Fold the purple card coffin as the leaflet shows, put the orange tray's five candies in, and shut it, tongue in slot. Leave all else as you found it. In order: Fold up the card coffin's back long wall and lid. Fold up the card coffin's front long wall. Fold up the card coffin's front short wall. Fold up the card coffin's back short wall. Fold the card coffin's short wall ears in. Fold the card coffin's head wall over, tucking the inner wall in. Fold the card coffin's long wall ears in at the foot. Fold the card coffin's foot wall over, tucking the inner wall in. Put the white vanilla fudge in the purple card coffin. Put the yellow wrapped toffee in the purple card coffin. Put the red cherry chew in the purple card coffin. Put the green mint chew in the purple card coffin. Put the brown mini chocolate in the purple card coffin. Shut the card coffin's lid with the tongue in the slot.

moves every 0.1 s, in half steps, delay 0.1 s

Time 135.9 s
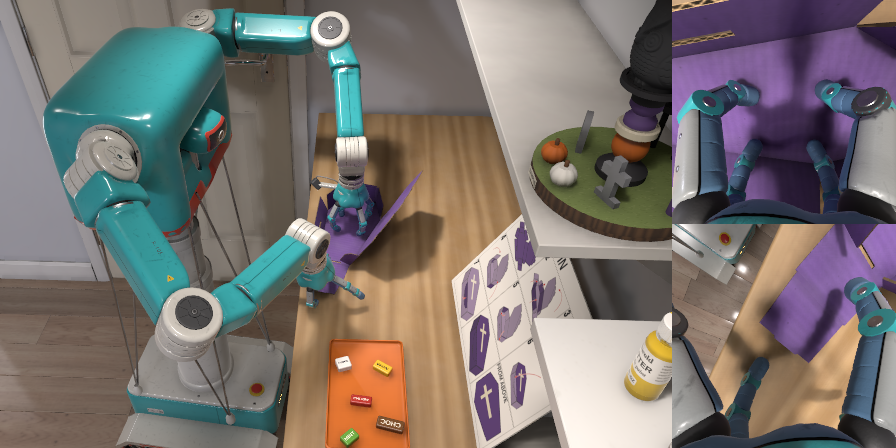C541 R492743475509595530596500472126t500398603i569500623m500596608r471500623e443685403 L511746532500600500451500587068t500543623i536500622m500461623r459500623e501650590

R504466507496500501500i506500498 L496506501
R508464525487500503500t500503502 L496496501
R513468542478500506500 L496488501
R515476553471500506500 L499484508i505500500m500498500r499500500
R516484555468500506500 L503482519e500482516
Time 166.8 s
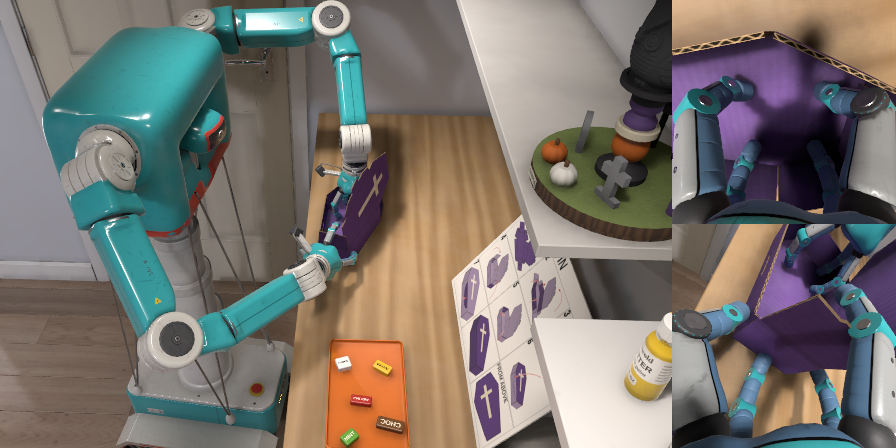C541 R500737499526544586596500471079t500454622i560500626m500547626r473500628e432703408 L513745544500600499452500588069t500541623i541500623m500459623r458500623e501647600

Ri482500501
Ri482500500r508500499
Ri482500499 Li507500502
Lr501500500
Li508500502
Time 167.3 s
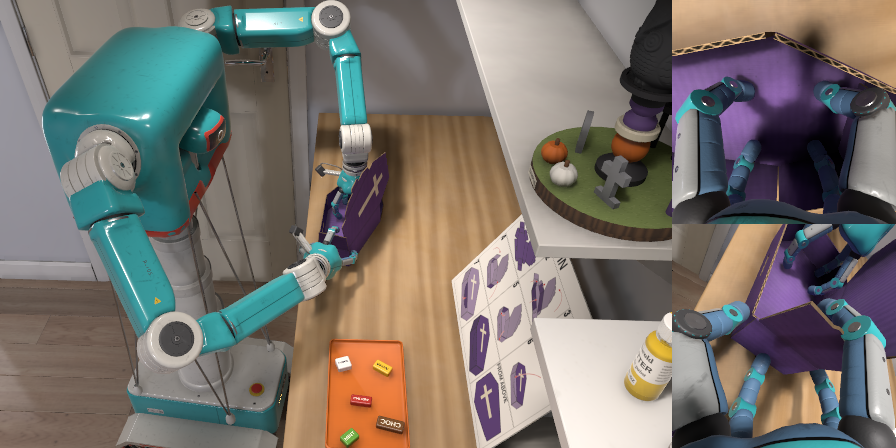C541 R500737499527544586596500471079t500454622i544500627m500547626r472500628e432703408 L513745544499600499452500588069t500541623i541500624m500459623r458500623e501648601

hold
hold
Li508500501
Lr501500500
hold
R502506509494498502500
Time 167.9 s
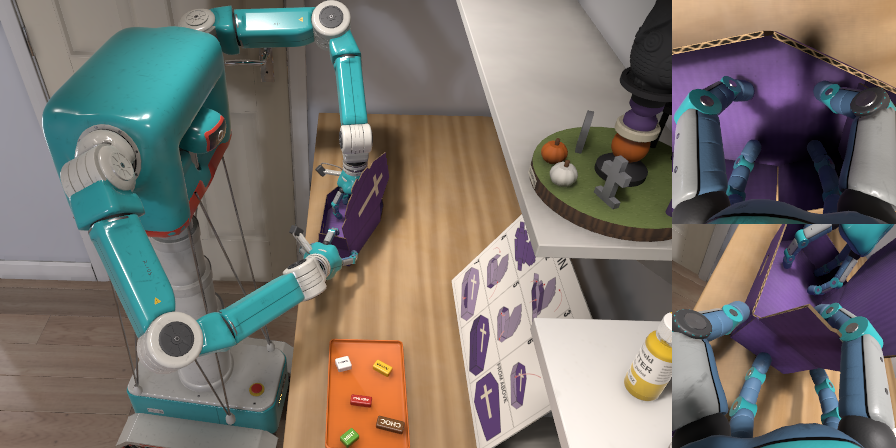C541 R501737499527544586596499471079t500454622i540500627m500547626r473500628e432703408 L513745544499600499452500588069t500541623i542500623m500459623r458500623e501648601

R504508510485498505500e530476498
R502510511474500509500e544460496 Li508500502
R504512510466500513500e552456502 Lt500501500
R502514509464500513500t500501500r506500499e553462512
R504510507462500512500i493500500r502500501
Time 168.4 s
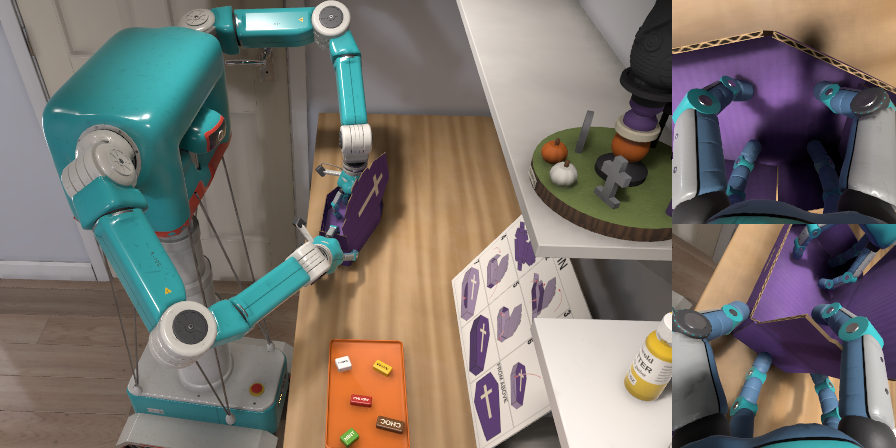C541 R501738500523559577596500471079t500454622i538500627m500547626r476500628e440695407 L513745544499600499452500588069t500541623i542500623m500459623r458500623e501648601

R504508507462500512500t500502499i495500499r499500502
R505508506462502512500i492500498r504500500 Lm500499500
R504510505464502510500r506500499
R503510503468500509500
R503510500477500507500t500501501r505500500
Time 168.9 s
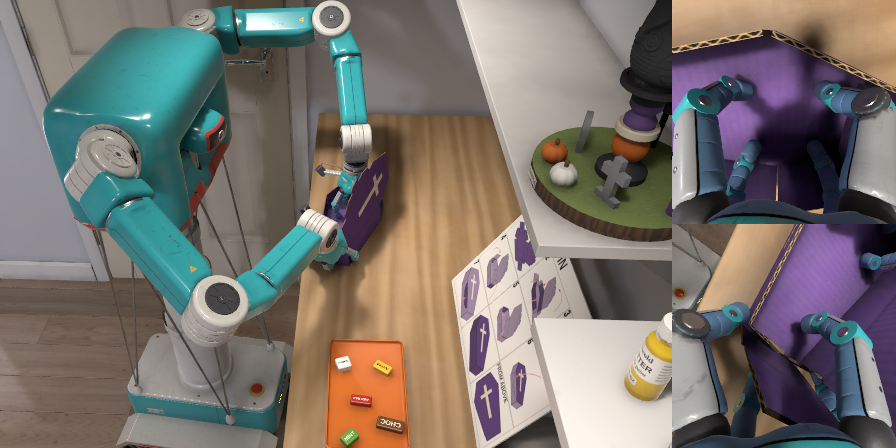C541 R501741501516583553596500471078t500455621i527500625m500547626r479500628e453688413 L513745544499600499452500588070t500542623i542500623m500458623r458500623e501648601

R502510499485502505500r505500500 Lr500500501
Rt500501502r505500500 Lt500500501
Rt500500502
Rt500499501
Rt500498500
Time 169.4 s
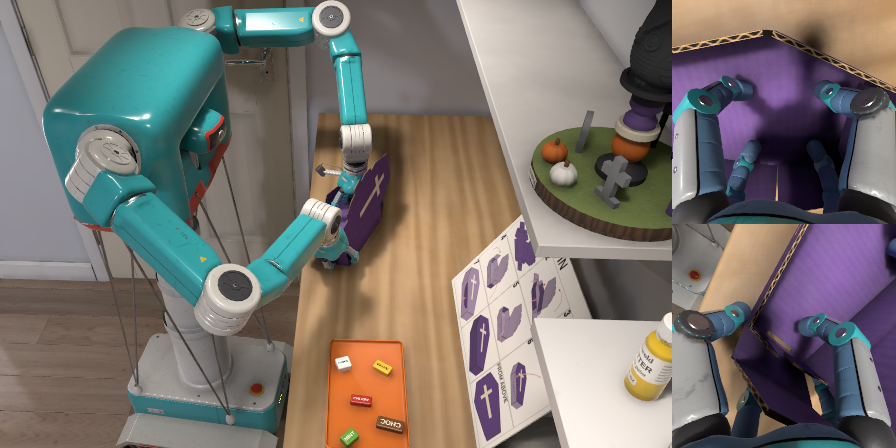C541 R501743500513590543596500471078t500455623i526500625m500547626r484500628e457686416 L513745544499600499452500588070t500542623i542500623m500458623r459500623e501648601

Rt500500499i508500498m500506497r492500501 Lt500500499
Ri513500501r491500501
Rt500501499i517500502r492500500
Rt500500499i517500501r493500500
Rt500498500i518500500r493500499
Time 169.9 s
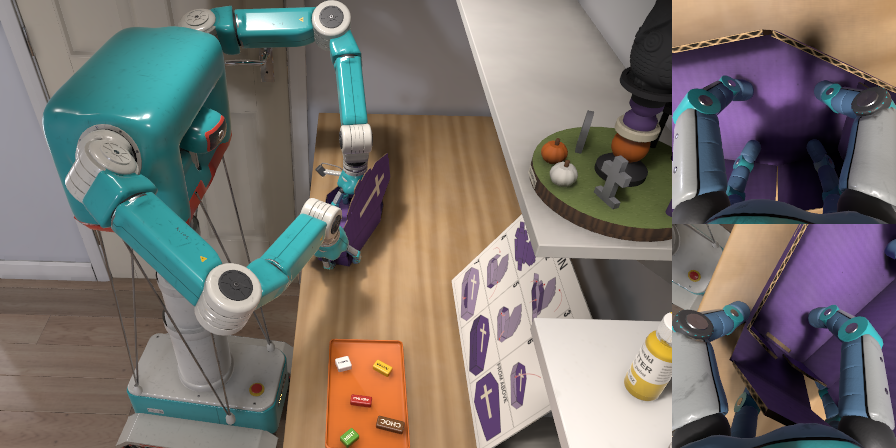C541 R501743501513589543596500471084t500455623i539500626m500552624r482500627e457686417 L513745544499600499452500588070t500542623i542500623m500458623r459500623e501648601

Ri518500499r493500499
R502502499i518500498r493500499 Lr499500500
Ri518500496r489500501
Ri516500496r485500503
Ri512500497
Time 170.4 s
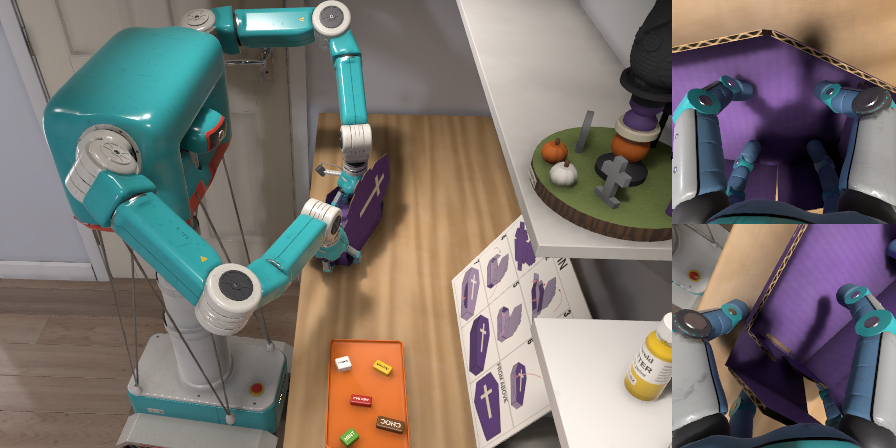C541 R501743501513589543596500471086t500453623i565500623m500552623r478500625e457686417 L513745544499600499452500588070t500542623i542500623m500458623r459500623e501648601

Ri509500497r488500503 Lr499500501
Ri507500498r490500503 Li507500501
Ri507500498r492500503
Ri506500498r494500503
Ri505500498r496500503 L496514501
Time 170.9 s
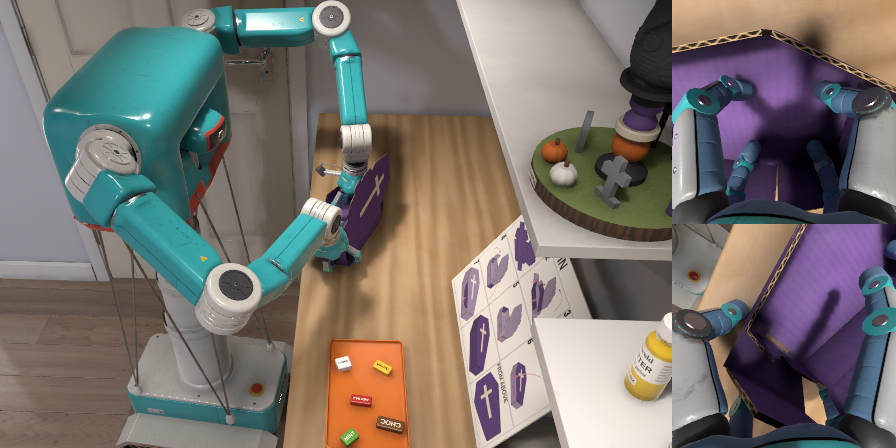C541 R501743501513589543596500471086t500453623i579500620m500552623r477500625e457686417 L513745544499600499452500588070t500542623i542500623m500458623r459500623e501648601

L496508501
Rr493500503 L497502500r498500501
Rr490500503 L497496500i507500502
Rr486500503 L498492491
Rr482500503 L501492483i503500501r501500500
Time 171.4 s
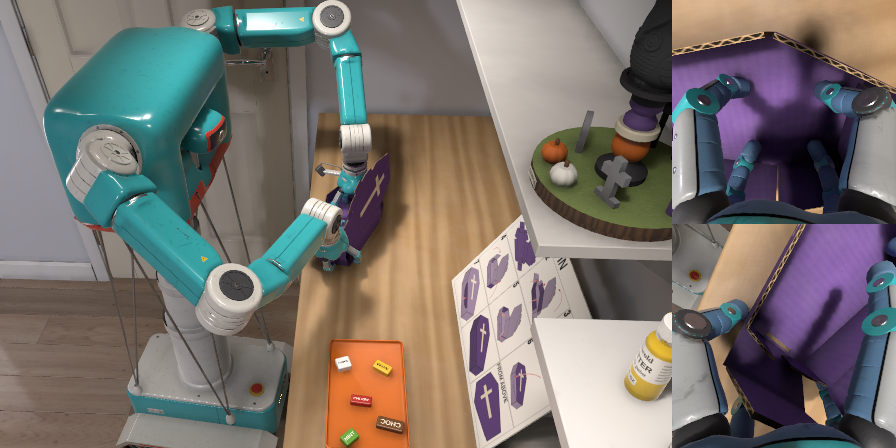C541 R501743501513590542596500471086t500453623i583500618m500552623r479500626e457686417 L513745544499600500452500588070t500542623i545500624m500458623r457500624e501647600

L503494476i496500499r501500499
Rr482500503 L503498473500502500500i494500498
L503500473
Rr482500503 L503502476i497500499
R500506497497500500500 L501506483
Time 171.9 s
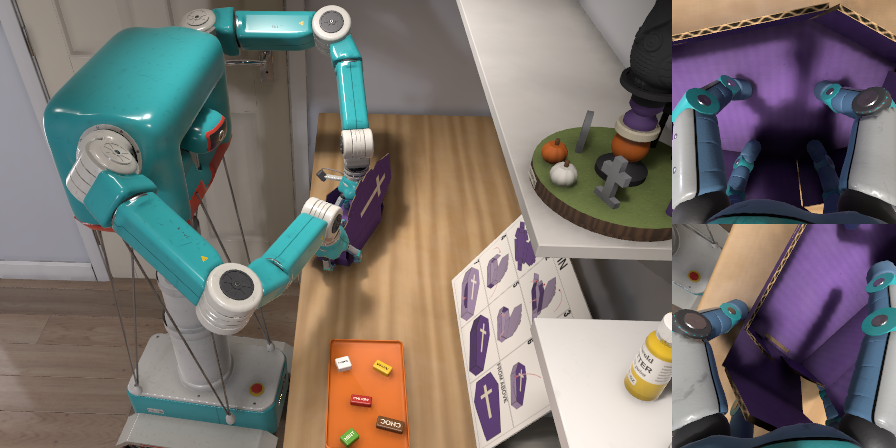C541 R501742501513589543596500471086t500453623i583500618m500552623r477500627e457686417 L514745537500600500453500588070t500542623i543500623m500458623r458500623e501649596

L499512493
L500512500
L500514500i500500501
L500516500
Rr483500502 Lt500500501
Lr500500501
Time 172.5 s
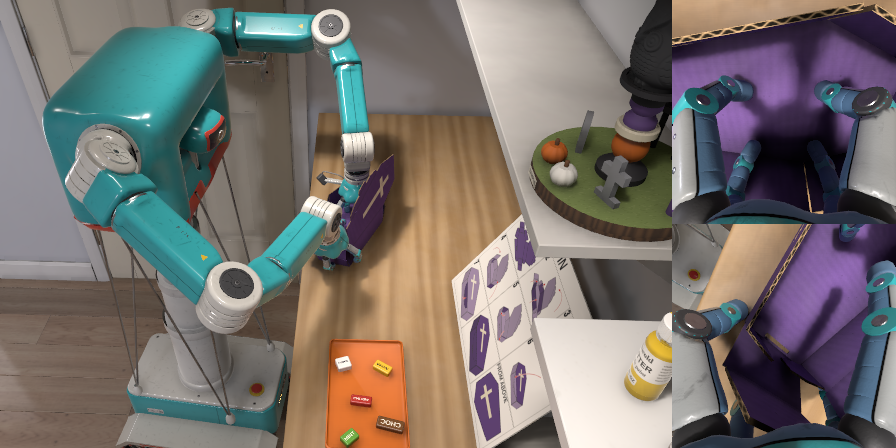C541 R501742501513590542596500471086t500453623i583500618m500552623r477500627e457686417 L514746536500600500453500588070t500542623i542500622m500458623r458500623e501650594

L500514500502500499500
Rr482500502 Li500500502m500500501
hold
R499502496500500500500r483500502
R499498493r484500503 L500516503
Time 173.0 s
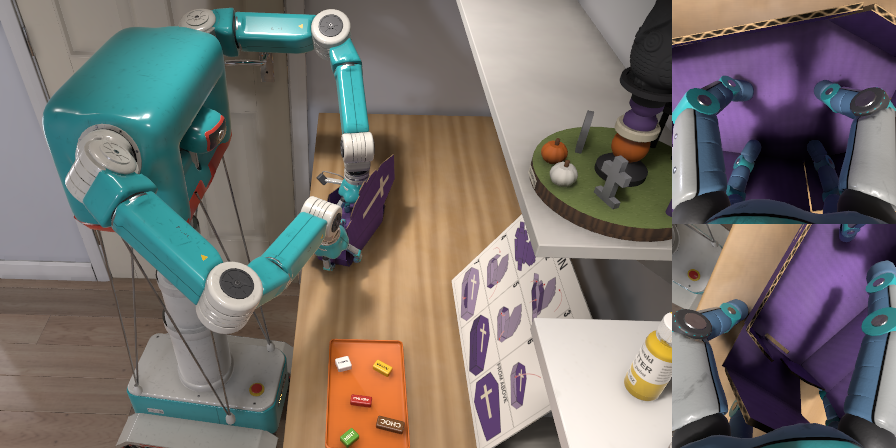C541 R501742501513590542596500471086t500453623i583500618m500552623r476500626e457686417 L514745536500600500453500588070t500542623i542500623m500459623r458500623e501650593

R499494493503502500500r487500502
R499488493504502499500r491500502
R498486494509500498500r496500502
R500484497513500497500r505500501 Lm500499500
R500484497522500494500r509500499
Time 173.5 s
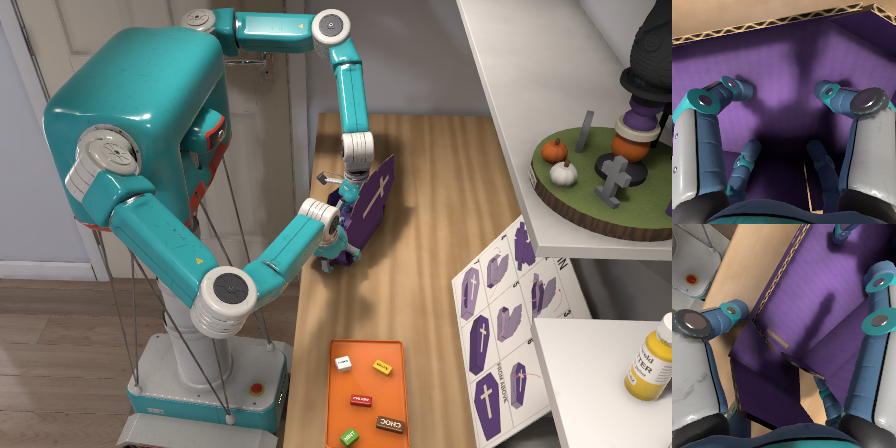C541 R500740500514587547596500471086t500453623i583500618m500552623r465500629e455685414 L514745536500600500453500588070t500542623i542500623m500459623r458500623e501650594

R500488497529500491500r507500498 Lt500499500
R499494496535500488500t500499500r501500498
R500496500538500488500r498500498
R500498500538500488500r496500498
R500500500538498488500r498500498
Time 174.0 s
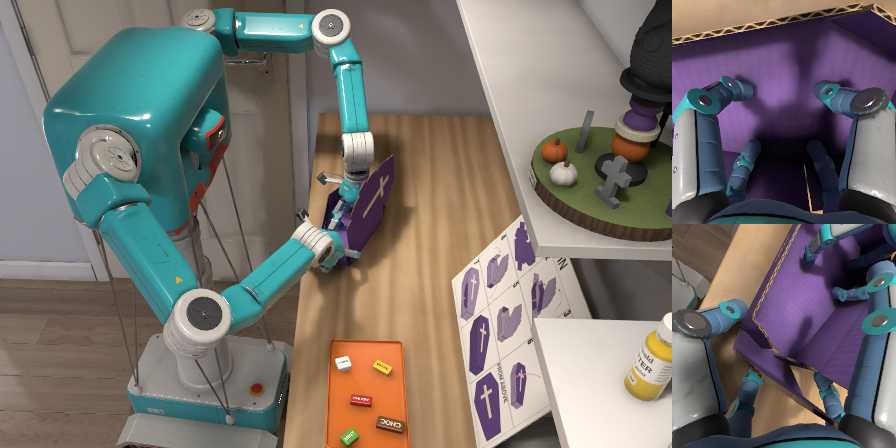C541 R500737500522568570596500470087t500452623i583500618m500552623r470500627e445691408 L514745536499600500453500588070t500542623i542500623m500459623r458500623e501650594

R500504500536498490500r503500498
R500504500535500488500r509500497
R502502499531502489500 Li500500502
R501502502522500492500
R503500503512500495500
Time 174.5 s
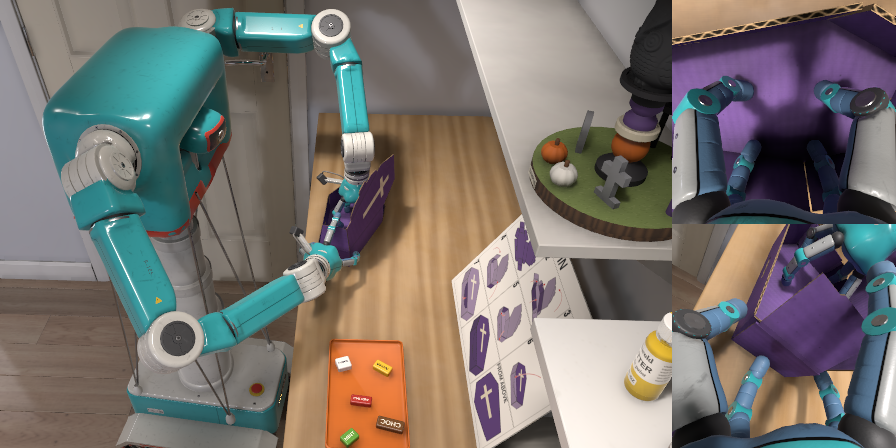C541 R501737500527543586595500470087t500452623i583500618m500552623r471500625e432703408 L514745536499600500453500588070t500542623i542500623m500458623r458500623e501650594

hold
R502496506
hold
R502496506502498499500 Lt500500499i501500502r501500500
R501494504504498499500
R503492503507500496500
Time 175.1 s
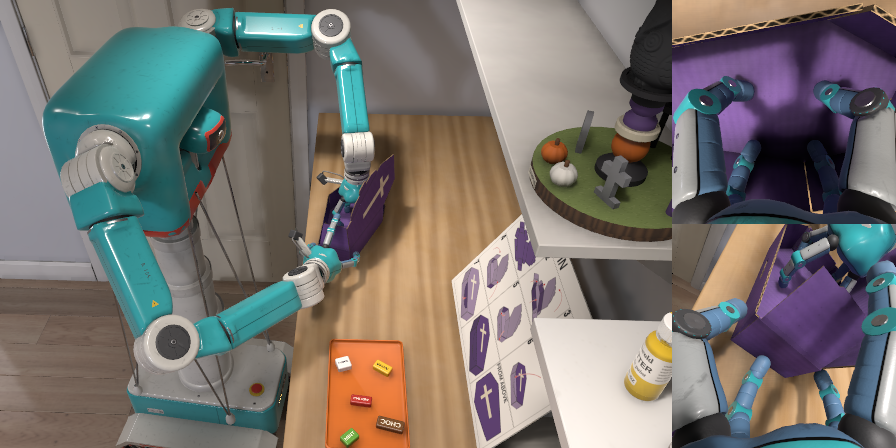C541 R501737500528537588595500470087t500452623i583500618m500552623r472500624e429706409 L514745536499600500453500588069t500541623i541500623m500458623r458500623e501650594

R504488505512500495500
R503484503515500495500 Lt500500501
R501484504517500496500
R501484504517500496500 Lm500500499
R501482504518500493500
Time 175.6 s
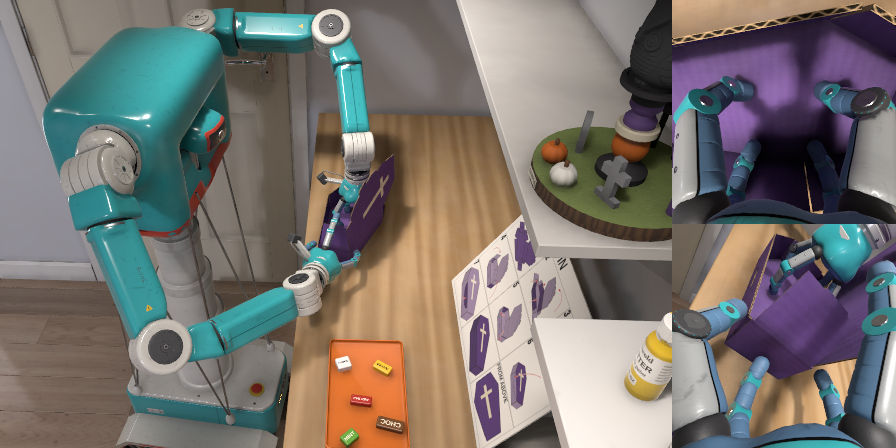C541 R501735499530527592595500469087t500452623i583500618m500552623r470500624e425711411 L514745536499600499453500588070t500542623i541500623m500458623r458500623e501650594

R498482504518500493500 Li502500502
R498486504515498495500 Li502500501m500500501
R500488506512498495500 Lm500500501
Lr502500500
R501494507
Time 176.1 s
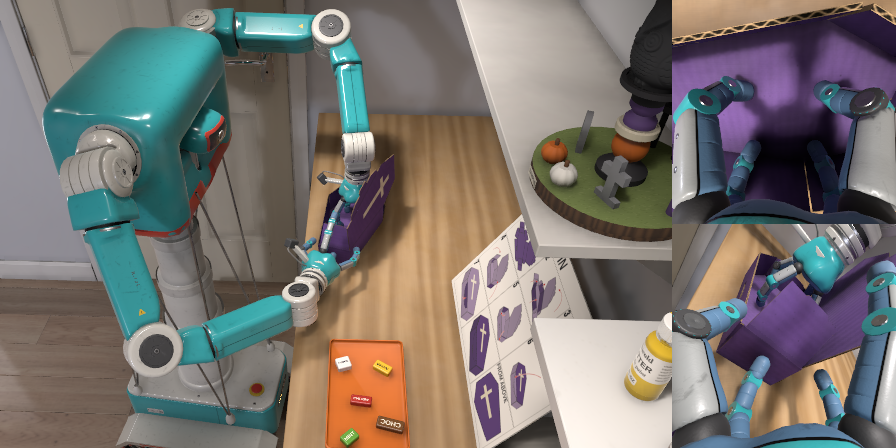C541 R501732498532514594595500468087t500452623i583500618m500552623r472500624e420716415 L514745536499600500453500588070t500541623i541500623m500458623r458500623e501650594

hold
Lr502500501
Rt500495501i496500502 Lt500501500
Ri492500503
Rt500496500i483500507 Li502500502
Ri482500507 Lt500500499
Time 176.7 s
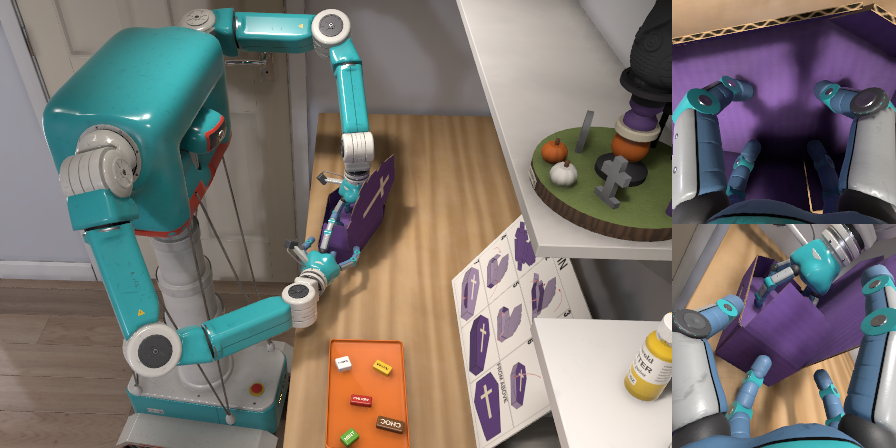C541 R501732498532512594595500468091t500448624i578500620m500552623r473500624e420716415 L514745536500600500453500588070t500542623i542500623m500458623r458500623e501650594

Ri482500505 Li502500502
Ri482500504
Ri482500503 Lt500500501r501500500
Ri482500501 Lt500500501
Ri486500500
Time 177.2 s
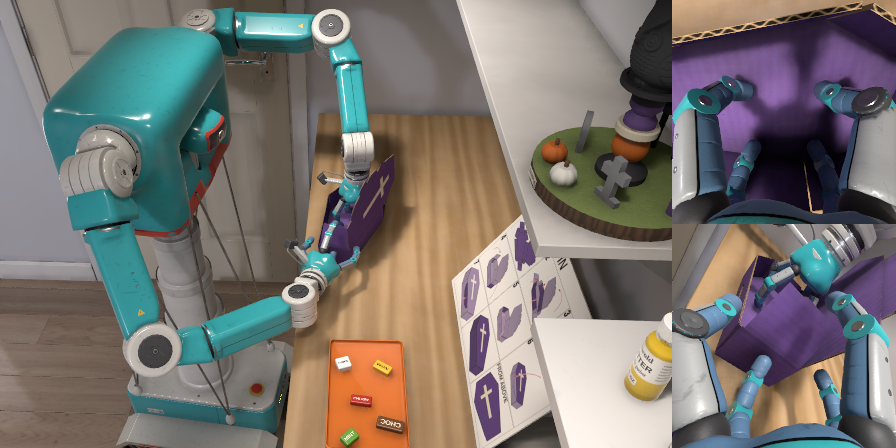C541 R501732498532512594595500468092t500447623i551500628m500552623r473500624e420716415 L514745536500600500453500588070t500542623i542500623m500458623r458500623e501650594

Ri490500499
Ri492500498
Ri494500498
Ri494500498
Ri494500498 L498516501
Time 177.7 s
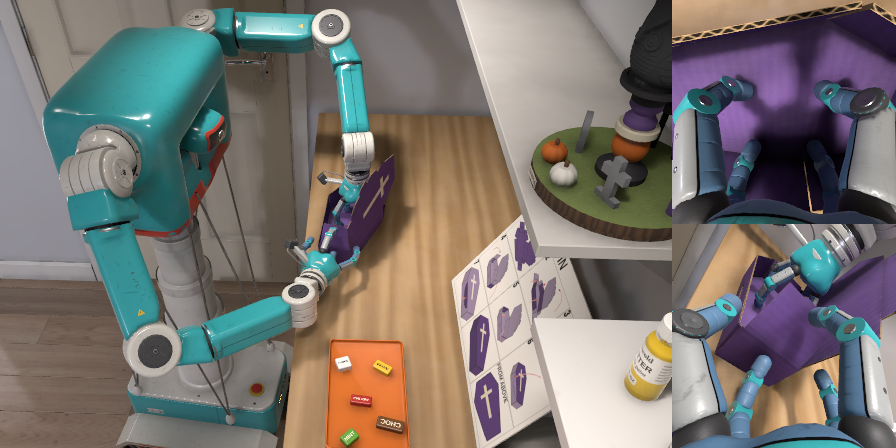C541 R501732498532512594595500468092t500447623i536500626m500552623r473500624e420716415 L514745536499600500453500588070t500542623i542500623m500458623r458500623e501650594

R501498507497498503500i495500498
R501502507493498504500
R502506509487498503500i498500499
R504508507483498504500e525472481 Lm500500499
R504510507481498506500e528468478
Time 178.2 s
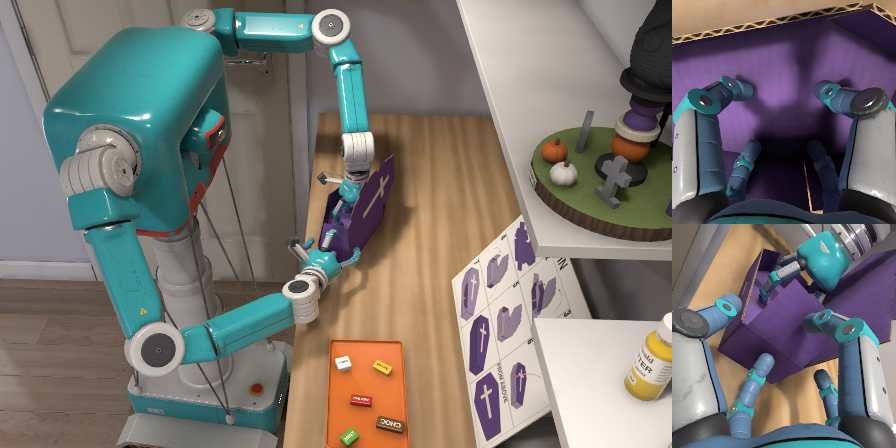C541 R501733498531520593595500468092t500447623i530500624m500552623r479500622e421714414 L514745536499600500453500588070t500542623i542500623m500458623r458500623e501650594

R502512509481498506500e530470482 Lr501500500
R501512510480500507500
R502512511478500508500 Lt500500499m500500501
R504510510480498507500 Li503500502
R504506510484498506500i500500499
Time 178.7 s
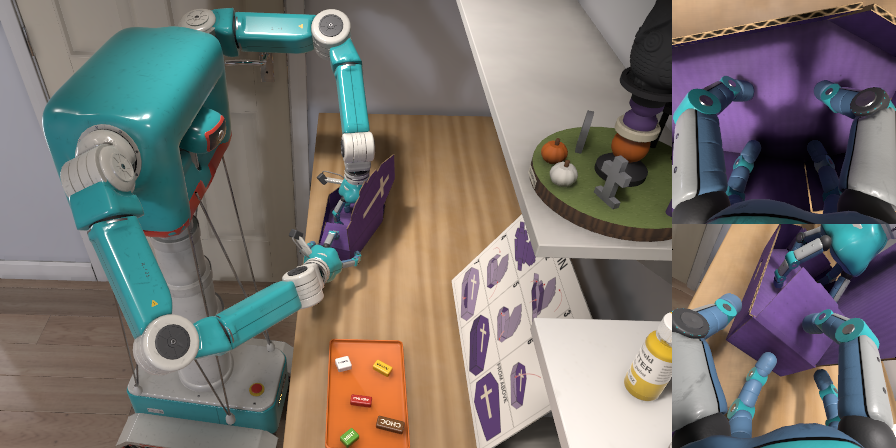C541 R501737499529538588595500468092t500447623i530500624m500552623r481500621e429705408 L514745536499600500453500588070t500542623i541500623m500458623r458500623e501650594

hold
R501502507i499500499 Lt500500501
hold
Ri498500500
Rt500505500i492500500m500494500
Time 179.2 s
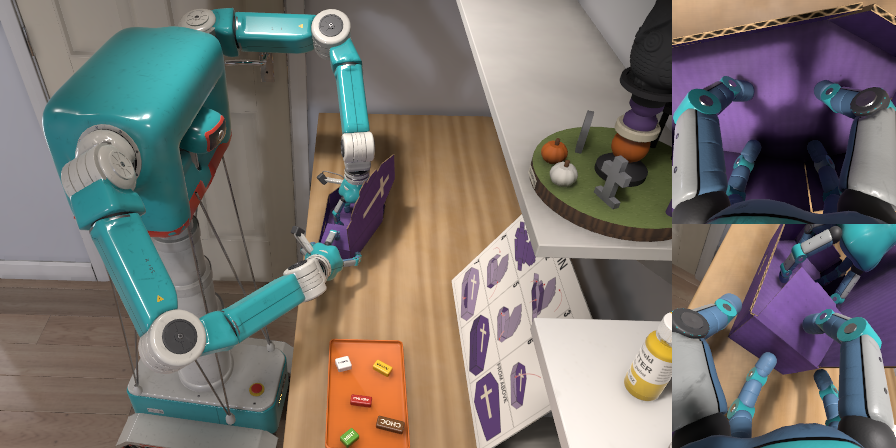C541 R501737500528543586595500469092t500447623i530500623m500552623r481500621e433701407 L514745536499600499453500588070t500542623i541500623m500458623r458500623e501650594

Ri492500501
Ri494500501 Li504500501r502500500
Ri499500501 Lm500500499
hold
Ri501500501r495500503
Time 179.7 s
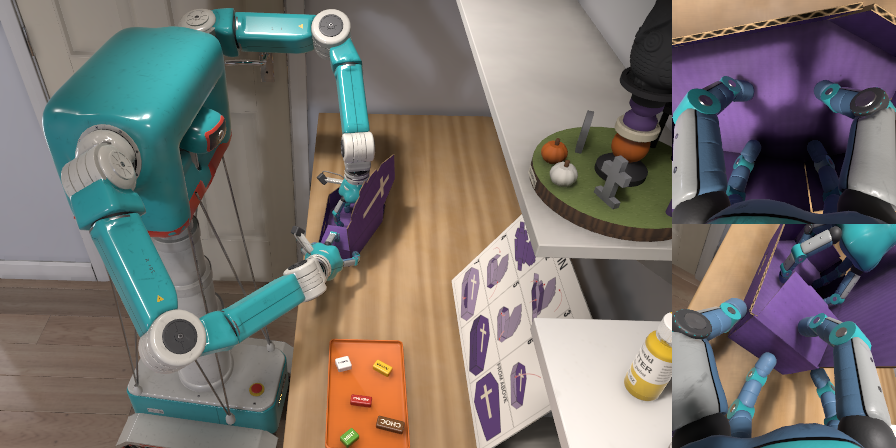C541 R501737500528543586595500469082t500451623i526500624m500547623r480500621e433701407 L514745536499600500453500588070t500542623i541500623m500459623r458500623e501650594

hold
Li504500502m500500501
hold
Lt500500499
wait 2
R501502507491500502500
R501502510481500506500 Lt500500501i505500502
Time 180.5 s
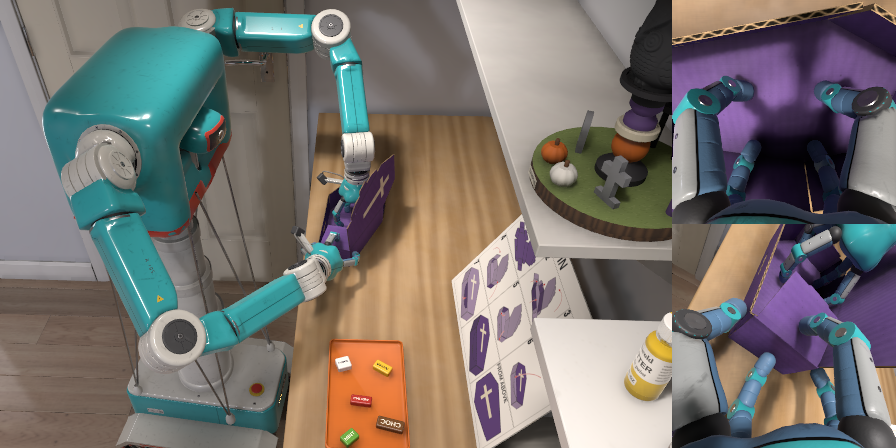C541 R501737499528543586595500469082t500451623i526500625m500547623r479500622e433701407 L514745536499600500453500588070t500542622i541500623m500458623r458500623e501650594

R502502511474498509500
R502504511466500513500
R501504510462500512500
R501504507462500512500
R502506506461502513500 Lr502500501
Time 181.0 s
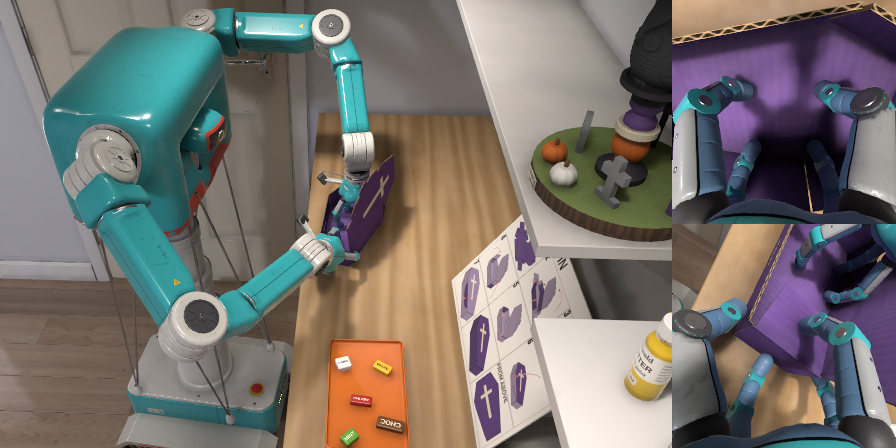C541 R501739501524565572595500469082t500452623i527500625m500547623r476500624e444691407 L514745536499600499453500588070t500542623i542500623m500458623r458500623e501650594

R503508503462502512500
R503510503467500510500
R501510502469500511500m500499499
R502508499478500508500m500499500
R500508497488500505500 Lr501500500
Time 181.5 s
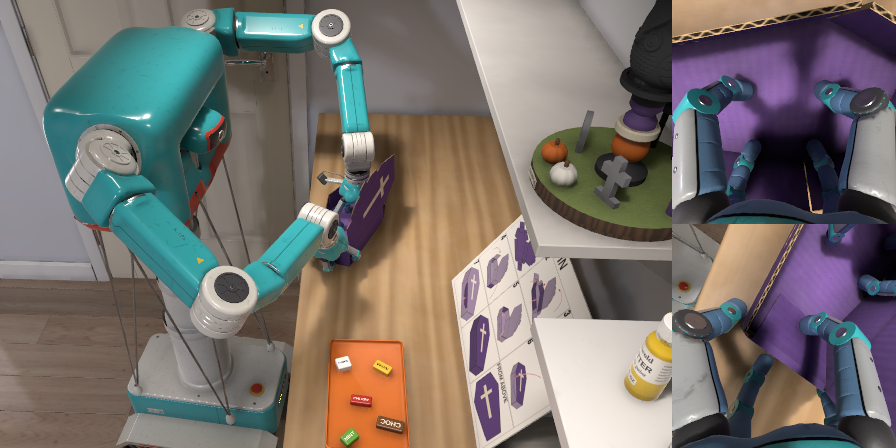C541 R501742502516587547595500468082t500452623i527500625m500547623r476500624e456685415 L514745536500600500453500588070t500542623i542500623m500458623r459500623e501650594

hold
hold
hold
Ri493500498r509500499 Li504500502
Ri493500501r507500501 Lr500500501
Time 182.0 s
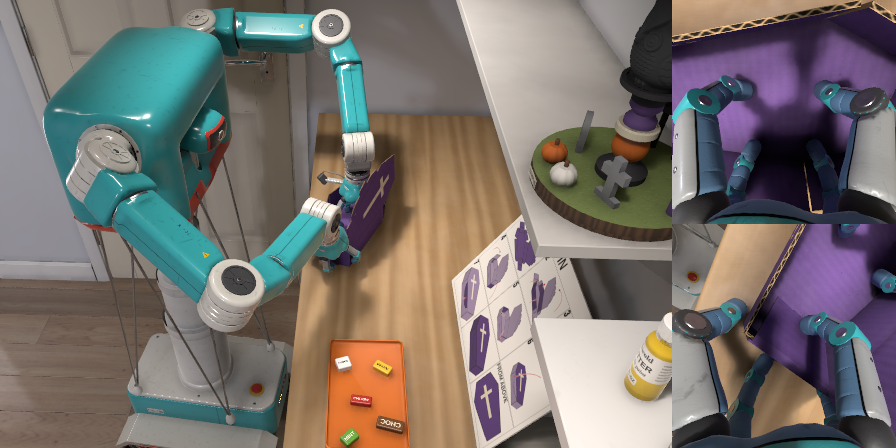C541 R501743501514590542595500468081t500452623i527500625m500546623r476500624e458684417 L514745536499600500453500588070t500542623i542500623m500458623r459500623e501650594

Ri493500501r506500501 Lr500500501
Lm500500499r499500500
hold
hold
hold
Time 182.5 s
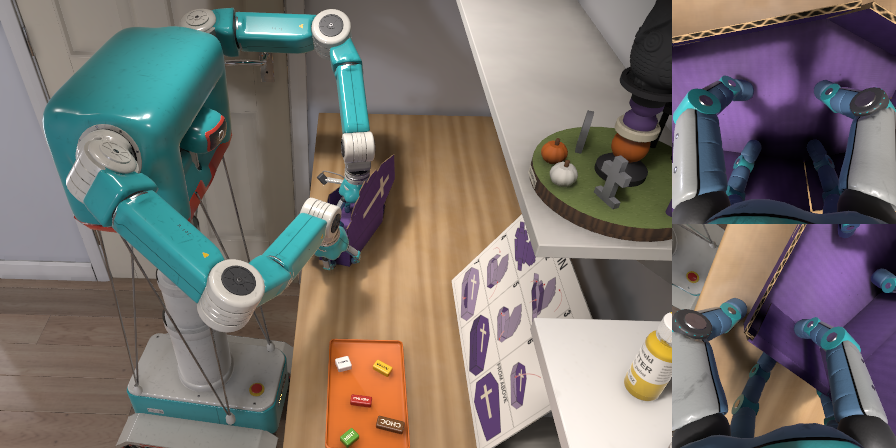C541 R501743501514590542595500468081t500452623i521500627m500546623r483500625e458684417 L514745536499600499453500588069t500542623i542500623m500459623r459500623e501650594

Lm500499501
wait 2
Ri507500499m500502500r504500498
Lm500501500
Ri507500499m500501500 Lt500500499
Ri507500498r505500498
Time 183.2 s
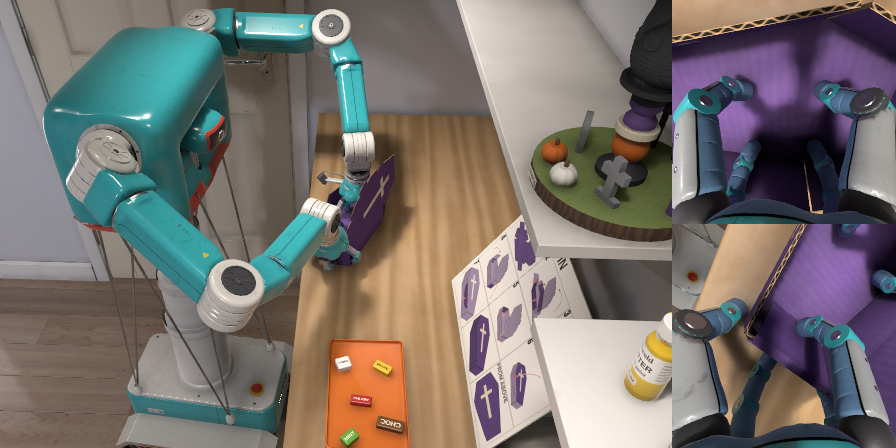C541 R501743501514590542595500468082t500452623i525500626m500547623r484500624e458684417 L514745536499600499453500588070t500542623i542500623m500458623r459500623e501650594

Ri507500498r507500497
Ri505500498r509500496 Li504500501
Ri498500497r509500496
Ri490500497r510500496 Lt500500501
Ri486500497 L498516501r499500501
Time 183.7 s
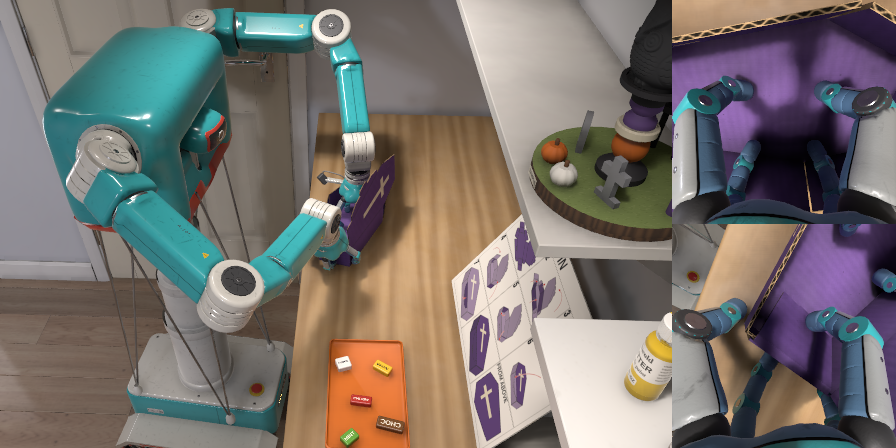C541 R501743501514590542595500468083t500452623i533500623m500548623r487500623e458684417 L514745536499600499453500588070t500542622i542500623m500458623r459500623e501650594

hold
R501498502500500500500 Li504500502
Ri496500499r508500496
Rr507500496
Rr506500496
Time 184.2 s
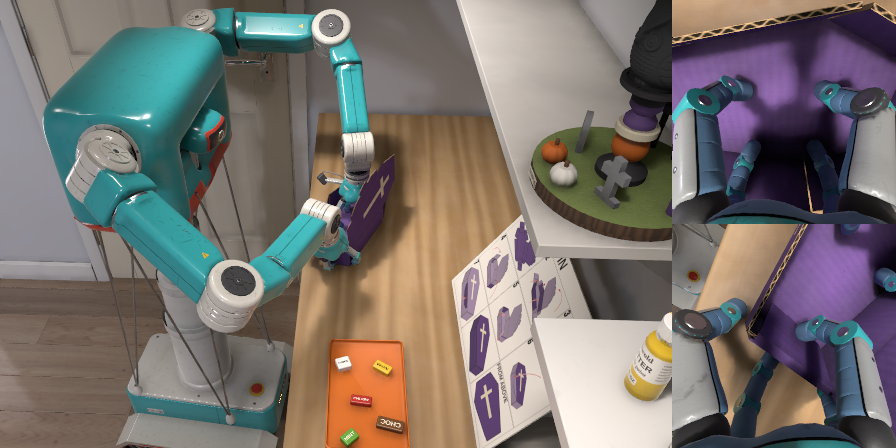C541 R501743501514590542595500468083t500452623i522500621m500548623r488500623e458684417 L514745536500600500453500588070t500542623i542500623m500458623r459500623e501650594

R503496503500500500500
R501496502494500502500
R500498500488500505500 Lm500502500
R500502497481500506500
R500504494478500506500r499500501
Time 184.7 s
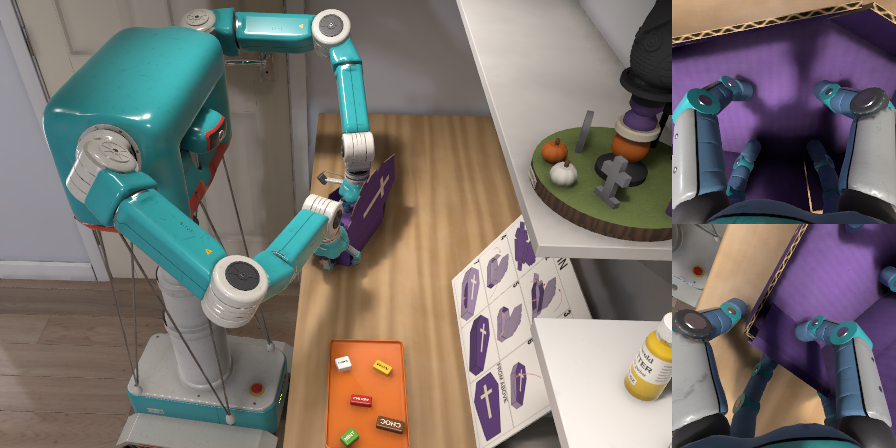C541 R501743501512593536595500468083t500452623i522500621m500548623r488500622e460683418 L514745536499600500453500588070t500542623i542500623m500458623r459500623e501650594

R499502493481500506500r495500503 Lm500501499r498500500
R499502493488500505500r494500504
R498502491494500502500r498500501
R498502491e502492496 Lm500499501
R498502489r502500499
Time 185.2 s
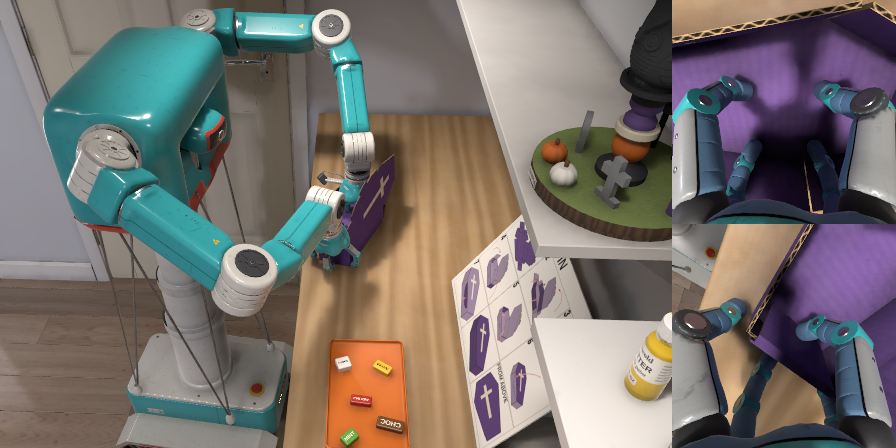C541 R501744499509596525595500469083t500452623i523500621m500548623r485500624e463681423 L514745536499600500453500588068t500542623i542500623m500460622r459500623e501650594

R498502489 Lt500500499
R497502487
R497502487 Lm500499500
Lr498500501
R498504491 Lt500500501
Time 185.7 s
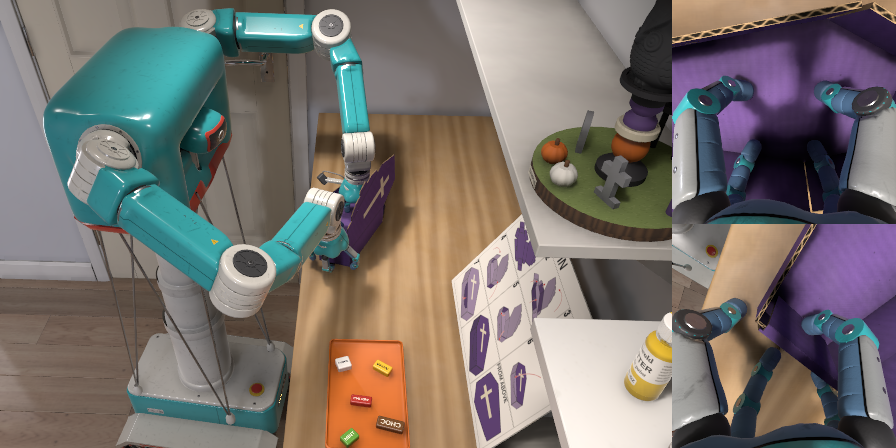C541 R500744497509596525595499469083t500452623i529500623m500548623r487500624e463680421 L514745536499600499453500588069t500542622i542500623m500459623r458500623e501650594

R498504491
hold
hold
Ri509500500r507500500
Ri514500501
Ri515500501
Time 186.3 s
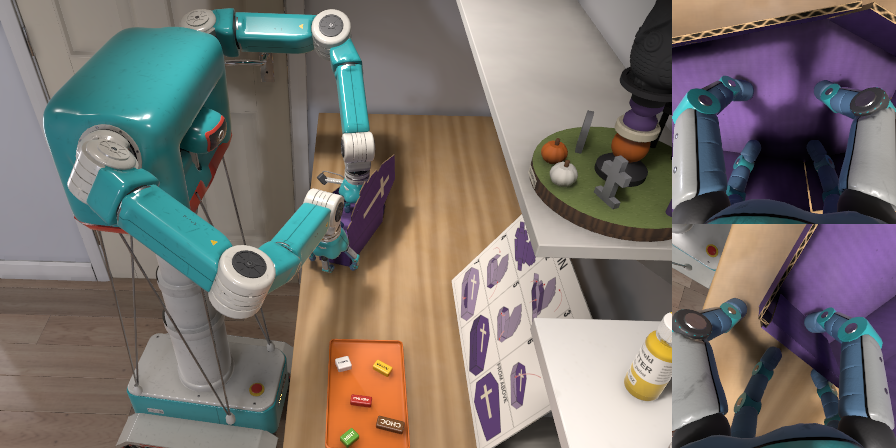C541 R500744497509596525595499469083t500452623i534500623m500548623r489500624e463680420 L514745536499600500453500588070t500542623i542500623m500458623r459500623e501650594

Ri515500500r503500499 Lr497500501
Ri513500498
hold
Ri499500499
Ri492500500
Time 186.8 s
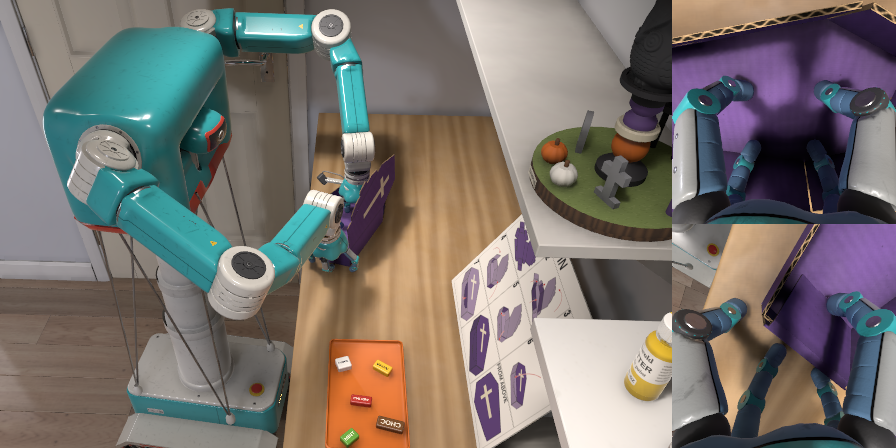C541 R500745496509597525595500468083t500452623i554500623m500548623r494500623e462680420 L514745536499600500453500588070t500542623i542500623m500458623r458500623e501650594

Ri488500501
Ri486500501 Lt500500499
Ri486500500
Ri486500499 Lr497500500
hold
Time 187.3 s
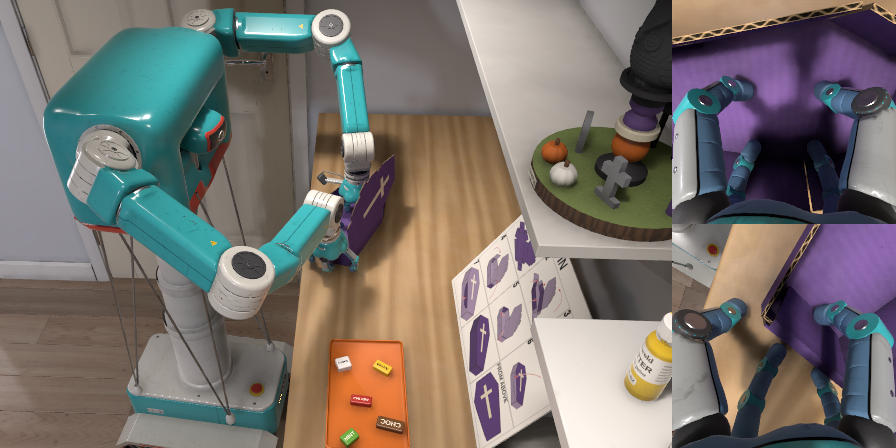C541 R500745496509597525595500468083t500452623i540500624m500548623r494500623e462680420 L514745536499600500453500588070t500542623i542500623m500458623r458500623e501650594

Ri497500500 Lt500500501
Ri506500500
R499498498497500503500i513500500
R499498498493500504500i515500500
R498500501485500505500i515500499
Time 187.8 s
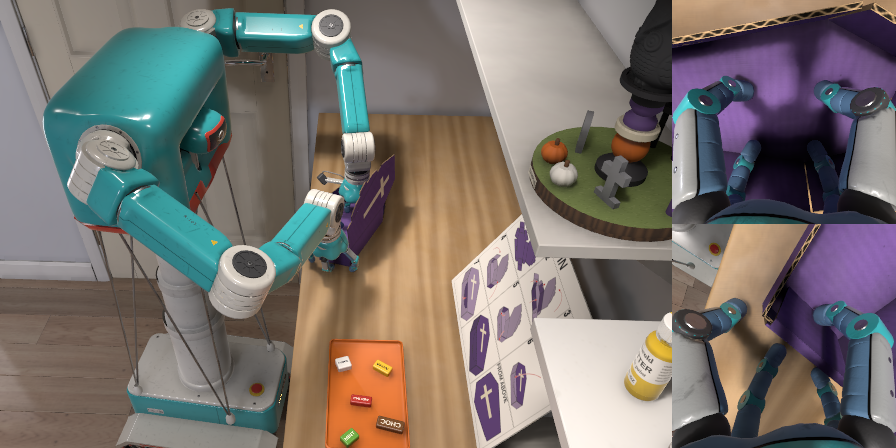C541 R500745496507597523595500468083t500452623i544500624m500548623r494500623e463679421 L514745536499600500453500588070t500542623i542500623m500458623r458500623e501650594

R497500503481500506500
R497500500483500504500i500500499 Li505500502
R496500493488500505500i492500500
R496498490493500504500i484500500
R498498491494500502500i484500500 Lr498500501
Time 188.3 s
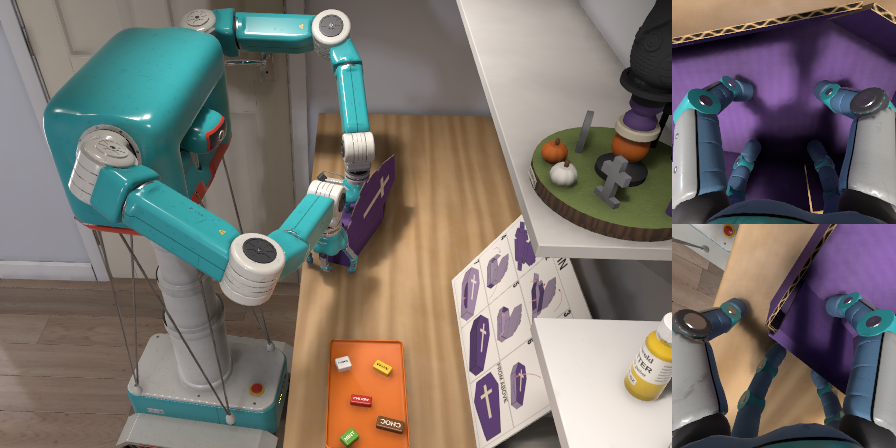C541 R498745495503599510595500469083t500452623i550500623m500548623r494500623e467678426 L514745536499600500453500588070t500542623i541500623m500458623r458500623e501650594

R498498491494500502500i485500499
R498500489i486500500
R497500487497500500500i487500500
R495500485
R497502487497502503500i485500499
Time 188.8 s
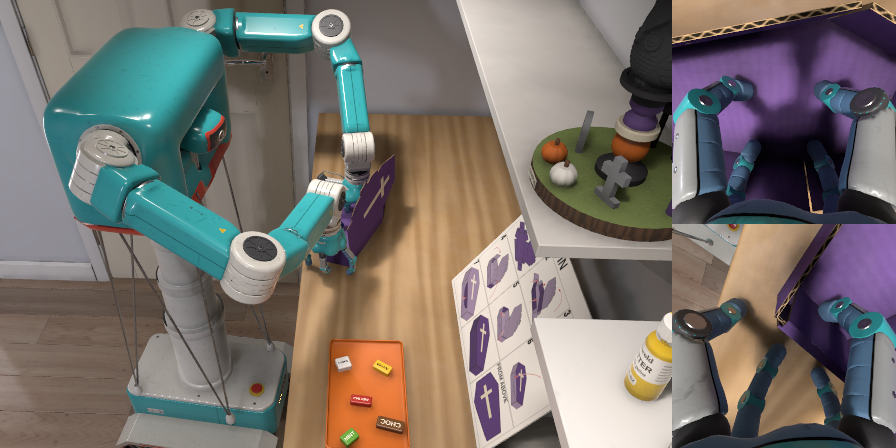C541 R498745494503600507595500469083t500452623i545500624m500548623r494500623e467677426 L514745535499600499453500588070t500542623i543500623m500458623r458500623e501650594

R498502489497502503500i485500498
hold
R498502491 Lt500500499i501500502
Ri487500498 Li500500501
Ri488500498 Li499500501
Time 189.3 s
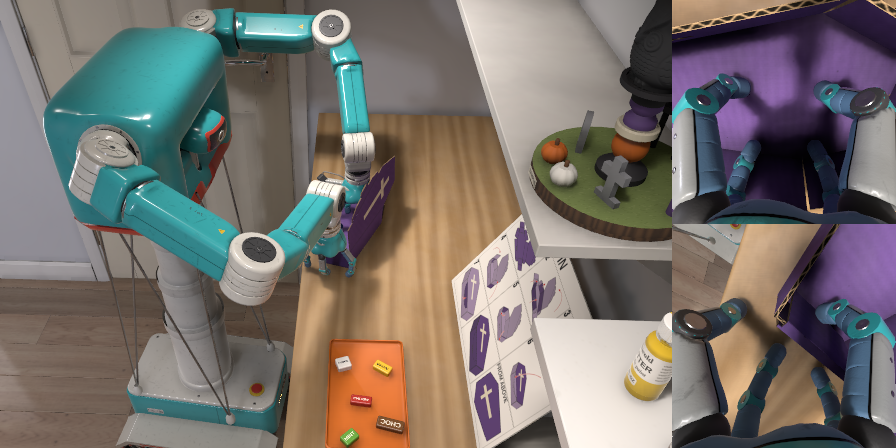C541 R497745492502600506595500468083t500452623i543500624m500548623r494500623e467676425 L514745535499600499453501588070t500541623i545500624m500458623r458500623e501650594

Ri489500498
Ri490500498 Lt500500501i498500501
Ri492500499 Li497500501
Ri493500499
Ri495500500 Li496500501
R501500502502500499500i496500500
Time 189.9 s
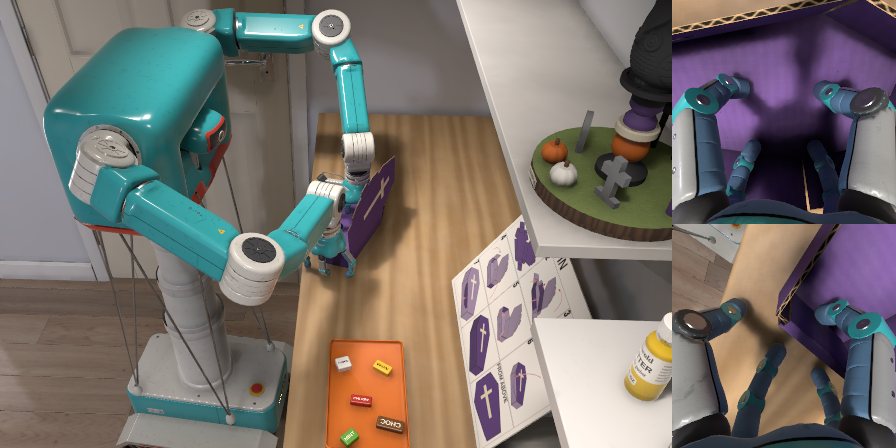C541 R497745492502600506595500468083t500452623i542500623m500548623r494500623e467677425 L514745535499600499453501588070t500541623i545500623m500458623r458500623e501650594

R504500507506500498500i497500501 Li495500501
R506498516513500497500i498500501 Li494500501
R508496525519500494500i501500501
R507496523518500493500i503500500 Li493500501r499500500
R506498519515500495500i504500499
